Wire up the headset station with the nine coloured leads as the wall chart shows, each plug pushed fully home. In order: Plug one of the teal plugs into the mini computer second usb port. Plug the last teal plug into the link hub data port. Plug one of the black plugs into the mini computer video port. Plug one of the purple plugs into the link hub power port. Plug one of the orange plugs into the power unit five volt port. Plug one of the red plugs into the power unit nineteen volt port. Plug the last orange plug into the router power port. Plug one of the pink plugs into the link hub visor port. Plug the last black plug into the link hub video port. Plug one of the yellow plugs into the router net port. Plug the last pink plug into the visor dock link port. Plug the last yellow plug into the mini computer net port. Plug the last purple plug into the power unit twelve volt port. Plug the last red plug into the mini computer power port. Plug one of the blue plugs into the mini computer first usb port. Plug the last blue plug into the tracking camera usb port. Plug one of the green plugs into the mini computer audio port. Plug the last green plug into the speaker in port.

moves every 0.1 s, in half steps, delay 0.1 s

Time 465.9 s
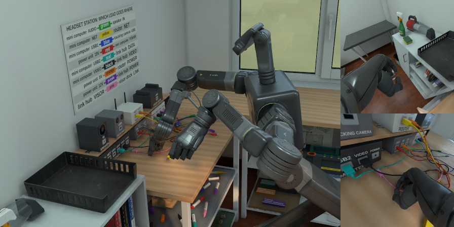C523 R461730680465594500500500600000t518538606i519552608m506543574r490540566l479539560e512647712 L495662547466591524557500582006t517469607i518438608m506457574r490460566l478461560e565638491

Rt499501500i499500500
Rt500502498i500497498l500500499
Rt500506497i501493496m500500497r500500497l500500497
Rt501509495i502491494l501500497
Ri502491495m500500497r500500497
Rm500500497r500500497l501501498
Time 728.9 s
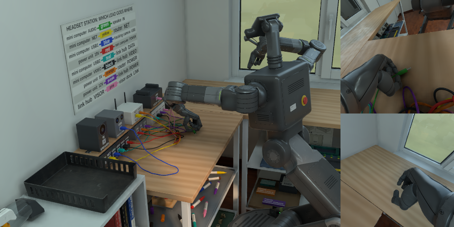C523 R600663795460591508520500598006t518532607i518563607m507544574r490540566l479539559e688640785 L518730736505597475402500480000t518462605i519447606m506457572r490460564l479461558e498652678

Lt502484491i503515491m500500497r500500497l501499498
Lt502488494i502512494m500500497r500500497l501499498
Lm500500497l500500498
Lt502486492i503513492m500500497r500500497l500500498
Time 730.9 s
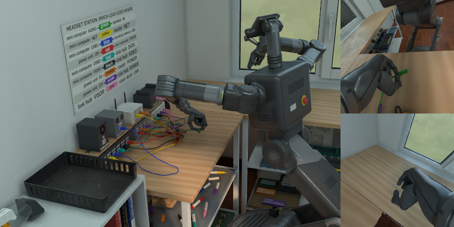C523 R600662795460591508520500598006t518532607i518563607m507544574r490540566l479539559e688640784 L523715704503597475401499486000t517462606i519448607m506455562r490457556l478458551e488636650

L483488402496538504500t505472477i507525477
L481490410496542504500t505471477i507526477e496500452
L478494418496542504500e495508454
L476494424498542506500t505471476
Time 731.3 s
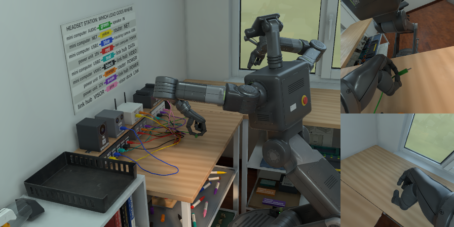C523 R600663795460591508520500598006t518532607i518563607m507544574r490540566l479539559e688640784 L519713684492596474401496515000t517461606i519448608m506455562r490457556l478458551e487634636

L473494428498542506500
L471494432498542506500i507527475
L471496432498542506500t506472477i507526477e501508458
L469496433498542506500t505474480i506524480e502512452
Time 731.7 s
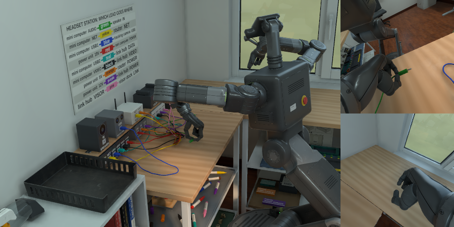C523 R600662795460591508520500598006t518532607i518563607m507544574r490540566l479539559e688640784 L513713670481595477410493543000t517461607i519448608m506455562r490457556l478458551e487634628

L467496435500540506500i506524479e504510448
L463494435500540506500t504476482i505522482
L461494435500540506500t504479486i505520485m500500499r500500499l500500499
L457492437500542506500t503481488i504518487
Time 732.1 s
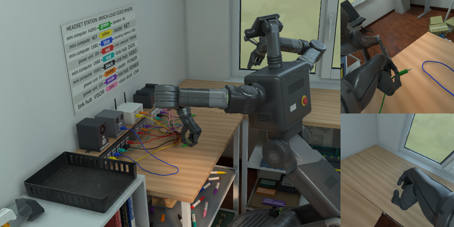C523 R600662795460591508520500598006t518532607i518563607m507544574r490540566l479539559e688640785 L505712658472595483425489566000t517462607i519448608m506455562r490457556l478458551e489635616

L453494434502540506500t504478485i505520484
L449494432502542506500t505475482i506523481m500500501
L445494432502538504500t505473479i506525478r500500501l501500501
L443494432502536504500t506471476i507526475e537520410
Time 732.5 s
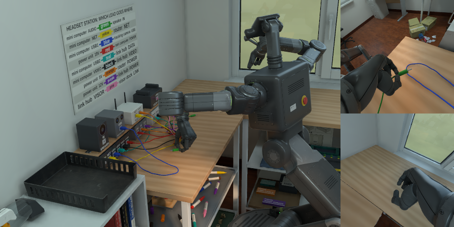C523 R600662795460591508520500598006t518532607i518563607m507544574r490540566l479539559e688640785 L495711645466594494447486584000t517462607i519448609m506455562r490457555l478458550e494638600

L446494438502530504500t506470474i507527473e542526417
L456494451500522504500e537528435
L468496466500514502500e528528454
L483498483
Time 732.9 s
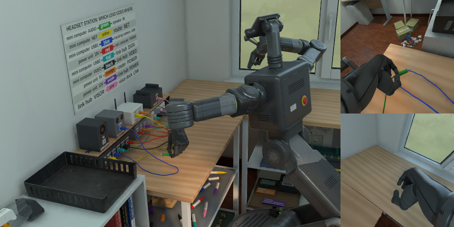C523 R600662795460591508520500598006t518532607i518563607m507544574r490540566l479539559e688640784 L486710635464593500461485591000t517461607i519447609m506455563r490457556l478458551e500642589

L494498496t505474478i506526477m500500499r500500499l500500499
Lt505477482i506523481m500499498r499499498
Lt504481486i505520485l500499498
Lt503484490i503516489
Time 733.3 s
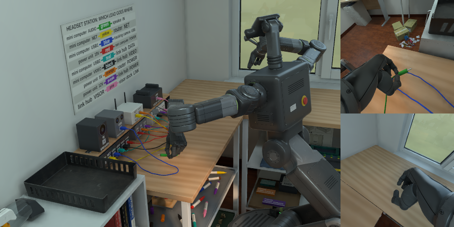C523 R600662795460591509520500598006t518532607i518563607m507544574r490540566l479539559e688640785 L485710634463593501462485591000t517461607i519447609m506454561r490456555l478458550e502644586

Lm500501501l500501500
hold
Lr500500501l500501501
hold
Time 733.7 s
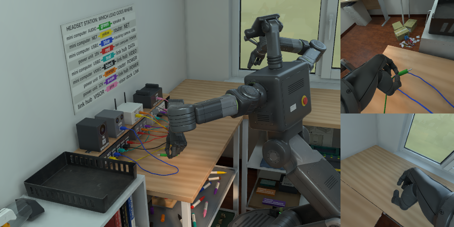C523 R600662795460591509520499598006t518532607i518563607m507544574r490540566l479539559e688640785 L485710634463593501462485591000t517462607i519448609m506455562r489456554l477458550e502644586

L500500502
hold
hold
hold
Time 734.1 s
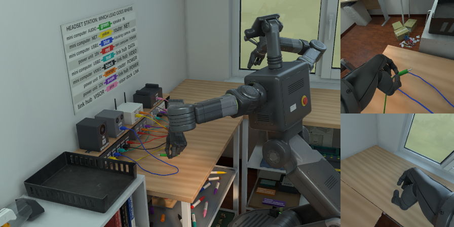C523 R600662795460591509520499598006t518532607i518563607m507544574r490540566l479539559e688640785 L485710634463593501462485591000t516462607i519448609m506455562r490456555l477458550e501644586

hold
hold
hold
hold
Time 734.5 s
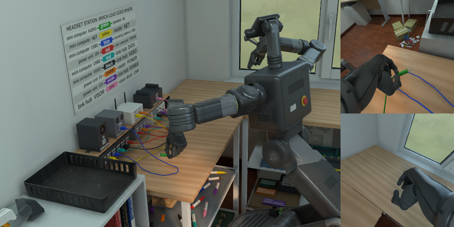C523 R600662795460591509520499598006t518532607i518563607m507544574r490540566l479539559e688640785 L485710634463593501462485591000t516462607i519448609m506455562r490456555l477458550e501644586

hold
hold
hold
hold
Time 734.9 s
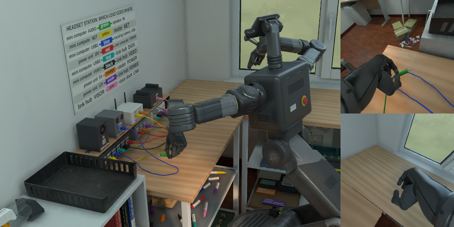C523 R600662795460591509520499598006t518532607i518563607m507544574r490540566l479539559e688640785 L485710634463593501462485591000t516462607i519448609m506455562r490456555l477458550e501644586

hold
hold
hold
hold
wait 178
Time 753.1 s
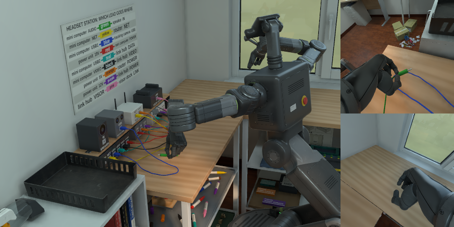C523 R600662795460591509520499598006t518532607i518563607m507544574r490540566l479539559e688640785 L485710634463593501462485591000t516462607i519448609m506455562r490456555l477458550e501644586

hold
hold
hold
hold
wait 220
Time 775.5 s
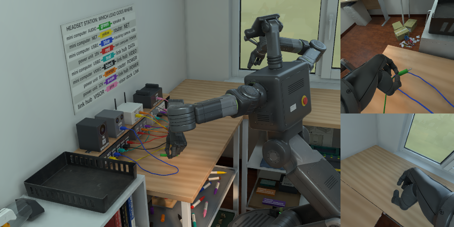C523 R600662795460591509520499598006t518532607i518563607m507544574r490540566l479539559e688640785 L485710634463593501462485591000t517462607i519448609m506455562r490456555l477458550e501644586

hold
hold
hold
hold
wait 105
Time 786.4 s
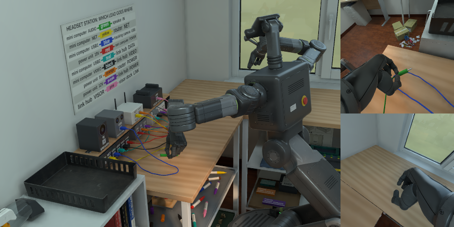C523 R600662795460591509520499598006t518532607i518563607m507544574r490540566l479539559e688640785 L485710634463593501462485591000t517462607i519448609m506455562r490456555l477458550e501644586

hold
hold
hold
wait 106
L518490501498494502500
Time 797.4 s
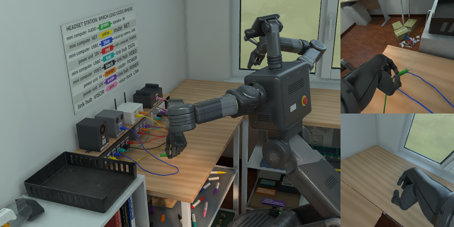C523 R600662795460591509520499598006t518532607i518563607m507544574r490540566l479539559e688640785 L485710634463593501462485591000t517462607i519448609m506455562r490456555l477458550e501644586

L536482505498486502500
L555474510498478502500
L565470513496470502500
L569466513494464502500t503482488i503517487m500500501l501500501
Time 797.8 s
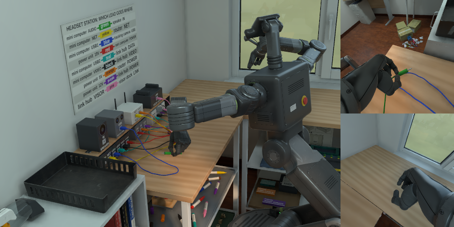C523 R600662795460591509520499598006t518532607i518563607m507544574r490540566l479539559e688640785 L493707635462593495453485587000t517462607i519448609m506455562r490456555l477458550e499642589

L565466513494462502500t504479486i504520485
L559464512494460502500t505477483i505522482
L553462512494460500500t505474480i506524479
L547460512494460500500t506472477i507526476
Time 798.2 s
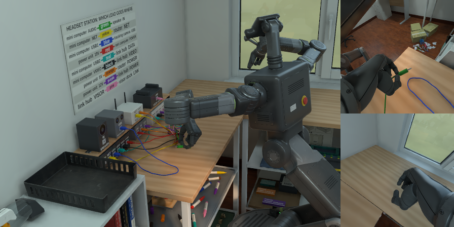C523 R600662795460591509520499598006t518532607i518563607m507544574r490540566l479539559e688640785 L505700637464591482432488572000t517462607i519448609m506455563r490456555l478458551e496638595

L543458511494460500500t506470474i507527473
L539458513492460499500
L535456513492462497500
L529452512494462498500
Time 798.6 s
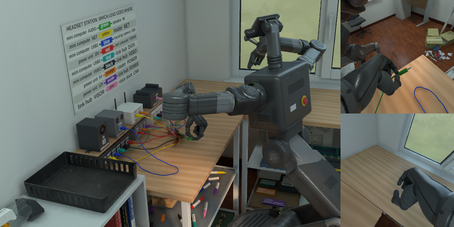C523 R600662795460591509520499598006t518532607i518563607m507544574r490540566l479539559e688640785 L514692640471590468415491552000t516461607i519447609m506455563r490456556l478458551e495635598

L525450512494462498500e504480500
L523450512494460498500
L521448512494460498500t506472476i507527474
L519446511494462498500t505475480i506525479m500500499r500500499l500500499
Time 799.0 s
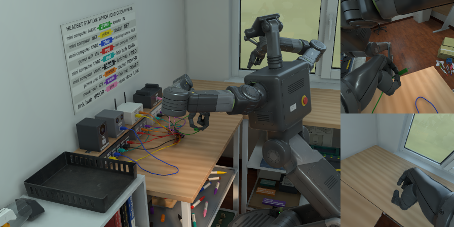C523 R600662795460591509520499598006t518532607i518563607m507544574r490540566l479539559e688640785 L520682642482589458404494528000t516460607i519447609m506455563r490456556l478458551e496632597

L515444511494462498500t504479484i505522483m500499498r500499498l500499498
L515442511494462498500t504483488i504518487
L515440511494462496500t503484489i503516488
L513434513494462496500m500500501r500500501l501500501
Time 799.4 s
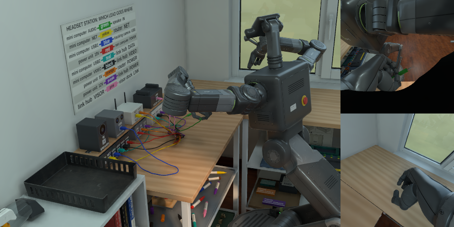C523 R600662795460591508520500598006t518532607i518563607m507544574r490540566l479539559e688640785 L523670644495588452400496502000t516461607i519447609m506454561r490456554l477457549e498631595

L513430515494462496500t504482488i504518487m500501501l501501501e509486489
L513422515494462496500t503484489i503516488e511480491
L513416517496464496500t504481487i504519486r500501501e511478493
L511418515496474496500t505478484i505521483m500500501l500500501e506478502
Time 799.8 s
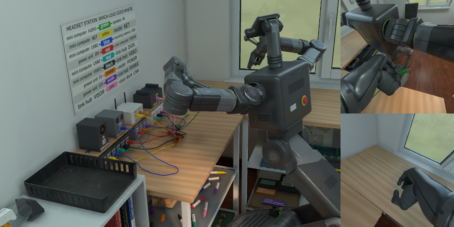C523 R600662795460591509520499598006t518532607i518563607m507544574r490540566l479539559e688640785 L526656647511586450403499476000t516461607i519447609m506455562r490456555l478458550e500627593

L509424515498484498500t505475482i506523480e503472510
L509438513498494498500t506473479i507525477e503468514
L507452511
L504472504t505477483i506522481m500500499r500499498l500500499
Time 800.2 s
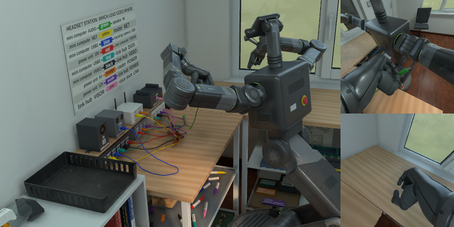C523 R600662795460591509520499598006t518532607i518563607m507544574r490540566l479539559e688640784 L529642650518585450406500467000t516461607i519447609m506455563r490457556l478458551e500622596

Lt504481487i505519485m500499498l500499498
Lt503484490i504516489l500500499
L500500500i504516488m501500500r499500500l501500500
hold
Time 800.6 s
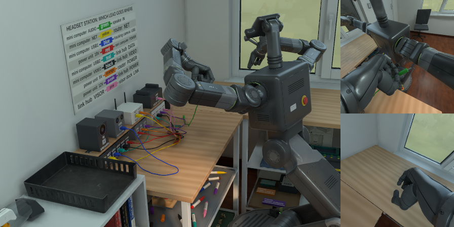C523 R600662795460591508520500598006t518532607i518563607m507544574r490540566l479539559e688640785 L529639650518585450406500467000t516461607i519447609m506454561r490456554l477457549e500621596

hold
hold
hold
hold
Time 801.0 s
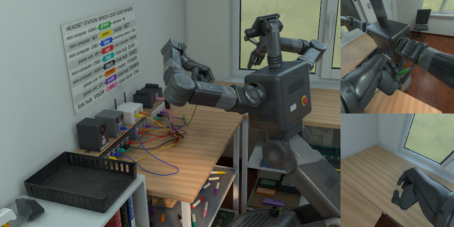C523 R600662795460591509520500598006t518532607i518563607m507544574r490540566l479539559e688640784 L529639650518585450406500467000t516461607i519447609m507455562r489456555l478458550e500621596

hold
hold
Lm499500501r501500501l500500501
hold
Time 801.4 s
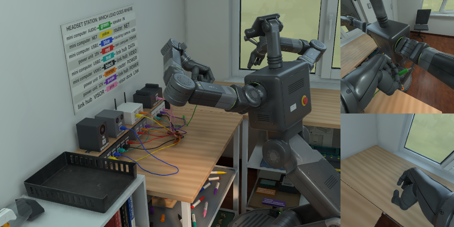C523 R600662795460591509520500598006t518532607i518563607m507544574r490540566l479539559e688640784 L529639650518585450406500467000t516461607i519447609m507455562r489456555l478458550e500621596

hold
hold
hold
hold
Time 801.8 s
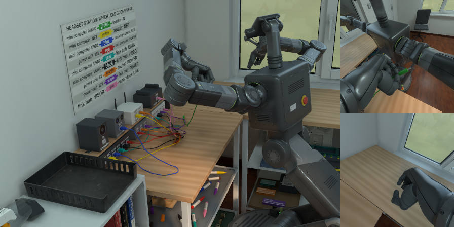C523 R600662795460591509520500598006t518532607i518563607m507544574r490540566l479539559e688640784 L529639650518585450406500467000t516461607i519447609m506455562r490456556l477458551e500621596

hold
hold
hold
hold
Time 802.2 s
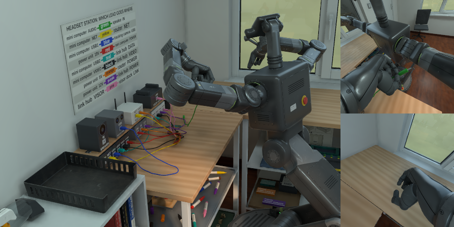C523 R600662795460591509520500598006t518532607i518563607m507544574r490540566l479539559e688640784 L529639650518585450406500467000t516461607i519447609m506455562r490456556l477458551e500621596

hold
hold
hold
hold
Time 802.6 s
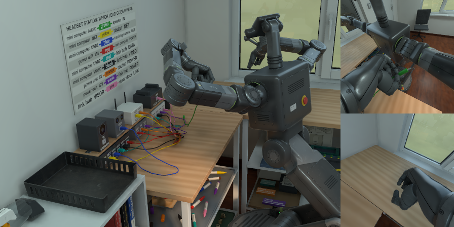C523 R600662795460591509520500598006t518532607i518563607m507544574r490540566l479539559e688640784 L529639650518585450406500467000t516461607i519447609m506455562r490456556l477458551e500621596

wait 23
L502484500500496500500
L504470500498492500500
L508454503494488498500
L510446503492484497500
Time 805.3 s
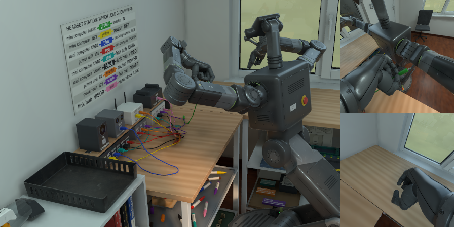C523 R600662795460591509520500598006t518532607i518563607m507544574r490540566l479539559e688640784 L530635651520584450407500463000t516461607i519447609m506455562r490456556l477458551e501619596

L510438505490478495500
L510436503490474495500e502494502
L510436503488472493500e502494502
L508436503488472493500e506488500
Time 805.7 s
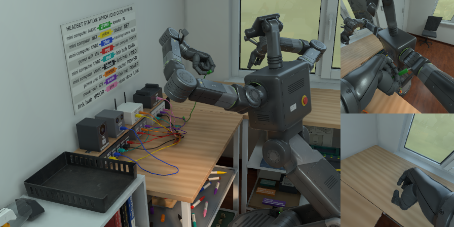C523 R600662795460591508520500598006t518532607i518563607m507544574r490540566l479539559e688640785 L532622651532580448415500448000t516461607i519447609m506455562r490456556l477458551e501617597

L508434503488472493500
L510434503489474491500
L512434503491476491500
L510436505492478493500
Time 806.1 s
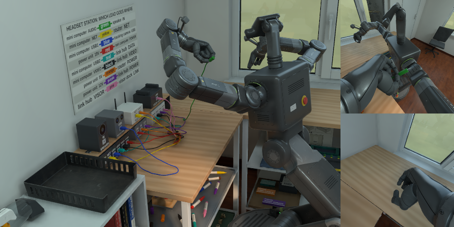C523 R600662795460591509520500598006t518532607i518563607m507544574r490540566l479539559e688640785 L534609652545574450426500433000t516461607i519447609m506455562r490456556l477458551e503614597

L510436505494482494500e514472503
L510436505496488496500e524458504
L510440503498494498500e526454506
L510448503e523458508
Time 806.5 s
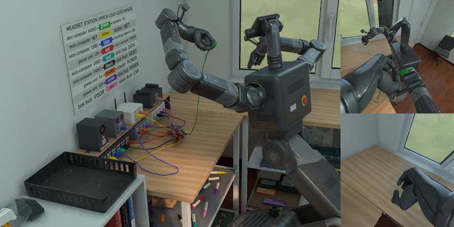C523 R600662795460591509520500598006t518532607i518563607m507544574r490540566l479539559e688640785 L536597653552571453432500426000t516461607i519447609m506455562r490456556l477458551e507606598

L506460502e517468509
L504472502e513478509
L500484502
L500492500
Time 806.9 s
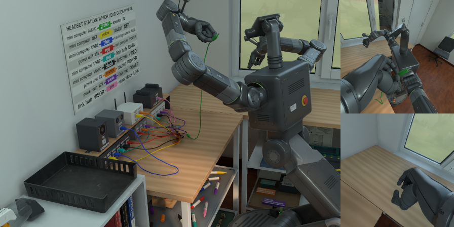C523 R600662795460591508520500598006t518532607i518563607m507544574r490540566l479539559e688640785 L537591654552571452432500426000t516461607i519447609m506455562r490456556l477458551e510601600

hold
hold
hold
L500500500
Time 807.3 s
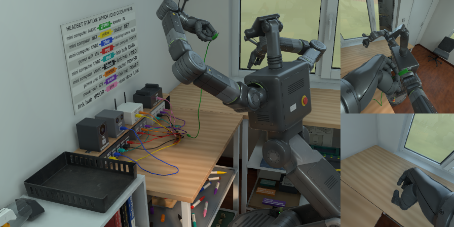C523 R600662795460591509520500598006t518532607i518563607m507544574r490540566l479539559e688640785 L537590654552571452432500427000t516461607i519447609m506455562r490456556l477458551e510601600

hold
hold
hold
hold
